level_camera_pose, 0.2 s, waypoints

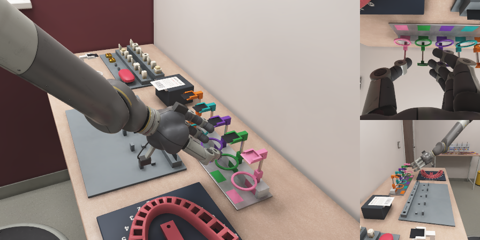R 88 463 580, 75 57 32, -39 -1 92, 40, tips 0 -33 176, 30 39 178, 0 31 179, -30 39 178. Base. Camera 1463, 2 56 83, 100 -4 0
R522616395575557532461499592040t500500500i500500500m500500500r500500500 B500500500

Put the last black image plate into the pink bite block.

R520617397565570528461499592040t500499500
